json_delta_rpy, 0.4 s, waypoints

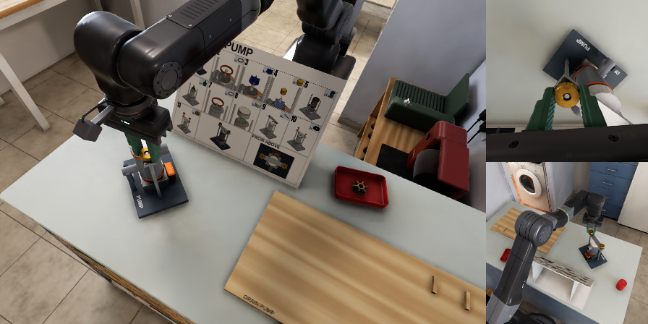R 733 -145 199, 0 0 -100, 11 -99 0, 28. Base. Camera 962 153 646, -55 -22 -80, -48 88 9

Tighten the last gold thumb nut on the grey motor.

{"arm": {"position": {"x": 0.3, "y": -0.2, "z": 0.4}, "rotation": {"roll": 0.0, "pitch": 0.0, "yaw": 0.1}, "grip": 0.40}, "base": {"forward": 0.1, "left": 0.0, "turn_left": 0.0}}
